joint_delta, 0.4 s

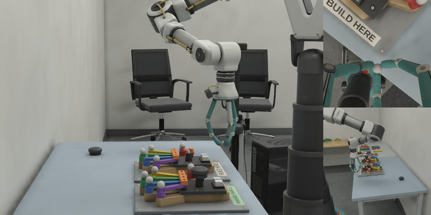R joints 54 51 -93 116 -125 73 16, 309 -155 70, 0 0 -100, -57 -82 0, 15, tips 0 -13 199, 13 7 199, -12 7 199. Torso joints 532. Base. Camera 1692 800 458, -74 -66 -16, -66 75 0

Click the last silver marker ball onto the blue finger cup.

R578508527404615505370485t500503499i496498499m504498499 T499 B500500500
